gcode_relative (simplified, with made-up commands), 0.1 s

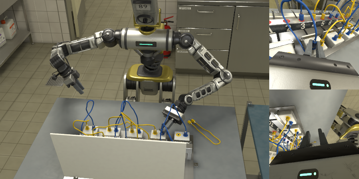R 379 -320 202, -9 47 -88, -98 -18 1, 28. L 502 130 71, 77 -52 -38, -56 -83 -1, 14. Base. Camera 1820 221 1240, -81 -14 -57, -15 99 -4

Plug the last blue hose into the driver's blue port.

T2 G91 G1 X-0.2 Y0.4 Z-2.0 A0.0 B0.0 C0.0 S0.4
